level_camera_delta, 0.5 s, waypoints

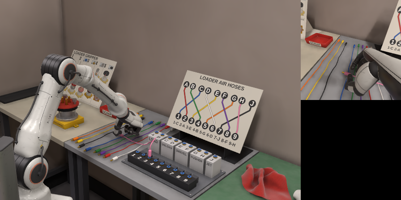R -122 868 1740, -29 92 28, 74 4 67, 8, tips 24 46 155, 25 88 156, 9 61 105, -14 57 94, -30 56 85. Base. Camera 890, 1 36 93, 100 -2 0

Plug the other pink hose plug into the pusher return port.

R496514503501495496499t500500500i500500500m500501500r500501499l500500499 B500500500
